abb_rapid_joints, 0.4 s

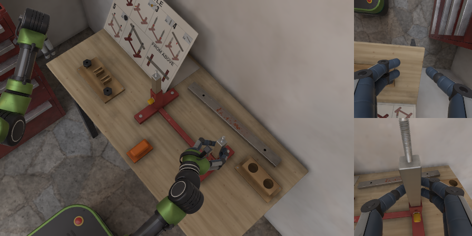R joints -1 3 105 47 -57 60, 677 -152 202, 88 -3 -47, -3 -100 1, 19, tips 0 -18 145, 12 18 146, -12 18 146. L joints 36 16 97 -31 -87 -132, 461 572 135, 0 0 -100, 0 100 0, 47, tips 0 32 145, 12 -32 146, -12 -32 146. Torso joints 667. Base. Camera 297 -332 1270, 30 29 -91, 76 -64 4
T_ROB_R: MoveAbsJ [-0.7,3.3,105.2,46.7,-56.8,60.5], vmax, fine, tool0;
T_ROB_R: g_MoveTo 19.0;
T_ROB_R: Set_thumb [0.0,-17.9,144.5];
T_ROB_R: Set_index [11.5,18.1,146.2];
T_ROB_R: Set_middle [-11.5,18.3,146.3];
T_ROB_L: MoveAbsJ [36.4,16.1,97.1,-31.2,-87.0,-132.0], vmax, fine, tool0;
T_ROB_L: g_MoveTo 47.0;
T_ROB_L: Set_thumb [0.0,32.4,144.9];
T_ROB_L: Set_index [11.5,-31.5,146.0];
T_ROB_L: Set_middle [-11.5,-31.9,146.4];
Set_torso [667.3];
Set_base [0.0,0.0,0.0];

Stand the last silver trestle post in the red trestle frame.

T_ROB_R: MoveAbsJ [-0.7,2.9,103.6,47.7,-55.4,58.7], vmax, fine, tool0;
T_ROB_R: g_MoveTo 3.8;
T_ROB_R: Set_thumb [0.0,2.4,136.3];
T_ROB_R: Set_index [11.5,0.6,139.1];
T_ROB_R: Set_middle [-11.5,0.1,139.0];
T_ROB_L: g_MoveTo 47.7;
T_ROB_L: Set_thumb [0.0,32.9,144.8];
T_ROB_L: Set_index [11.5,-31.6,146.0];
T_ROB_L: Set_middle [-11.5,-32.0,146.3];
Set_base [-0.1,0.0,0.0];
